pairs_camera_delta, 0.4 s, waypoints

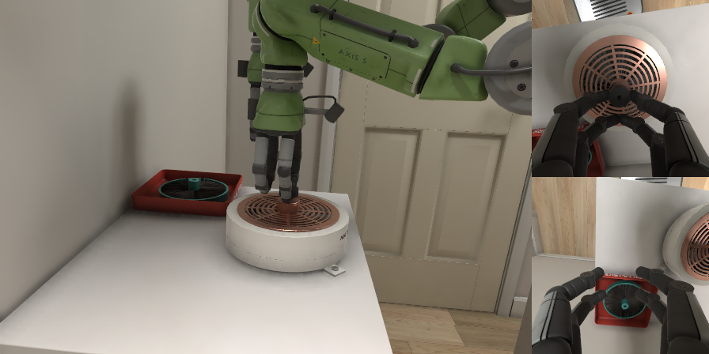R -6 -91 830, -4 96 29, 3 29 -96, 44, tips 19 -30 147, 18 30 147, -18 30 147, -18 -30 146. L 17 17 645, -4 96 29, -24 27 -93, 24, tips 18 18 146, 18 -21 146, -18 -7 142, -18 6 142. Base. Camera 298, 5 -96 -29

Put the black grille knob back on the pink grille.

R: position x=+0 y=+0 z=+0 grip=+1 thumb thumb_x=+0 thumb_y=+0 thumb_z=+0 index index_x=+0 index_y=+0 index_z=+0 middle middle_x=+0 middle_y=-1 middle_z=-1 ring ring_x=+0 ring_y=+0 ring_z=+0 | L: position x=+9 y=-2 z=+12 rotation rx=-2.4 ry=+51.1 rz=+15.5 grip=-15 thumb thumb_x=+0 thumb_y=-11 thumb_z=-4 index index_x=+0 index_y=+18 index_z=-6 middle middle_x=+0 middle_y=+3 middle_z=-1 ring ring_x=+0 ring_y=-3 ring_z=-1 | base forward=+0 left=+0 turn_left=+0.0
